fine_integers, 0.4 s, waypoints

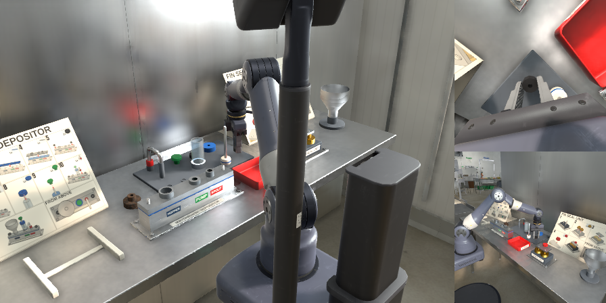R 555 -286 943, -1 0 -100, -86 50 0, 30. Base. Camera -495 692 1647, 67 -59 -45, -67 -74 -2
55458,-28553,94282,15638,-27169,18,3030,0,0,0

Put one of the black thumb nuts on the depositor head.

51071,-25419,100104,14727,-27676,42,1972,9,2,-6
